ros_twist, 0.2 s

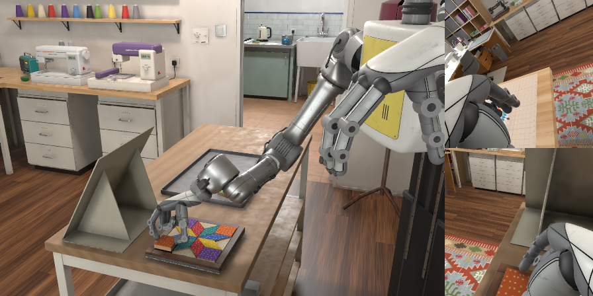R 657 -22 37, 25 43 -87, 86 -51 0, 26, tips 15 20 122, 17 77 124, 6 48 70, -11 45 62. L 404 541 481, 0 0 -100, -100 0 0, 104, tips 9 10 133, 25 -112 135, 7 -113 135, -11 -113 131. Base. Camera 645 952 651, -13 -93 -35, -99 14 0

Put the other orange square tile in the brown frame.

right_twist: {linear: {x: -0.004, y: -0.001, z: -0.012}, angular: {x: 0.00, y: 0.00, z: 0.00}}
right_gripper: {position: 0.011}
right_thumb: {thumb_x: 0.000, thumb_y: 0.000, thumb_z: 0.000}
right_index: {index_x: 0.000, index_y: 0.000, index_z: 0.000}
right_middle: {middle_x: 0.000, middle_y: 0.000, middle_z: 0.000}
right_ring: {ring_x: 0.000, ring_y: 0.000, ring_z: 0.000}
left_twist: {linear: {x: 0.000, y: 0.000, z: 0.000}, angular: {x: 0.00, y: 0.00, z: 0.00}}
left_gripper: {position: 0.104}
left_thumb: {thumb_x: 0.000, thumb_y: 0.000, thumb_z: 0.000}
left_index: {index_x: 0.000, index_y: 0.000, index_z: 0.000}
left_middle: {middle_x: 0.000, middle_y: 0.000, middle_z: 0.000}
left_ring: {ring_x: 0.000, ring_y: 0.000, ring_z: 0.000}
cmd_vel: {linear: {x: 0.000, y: 0.000}, angular: {z: 0.00}}
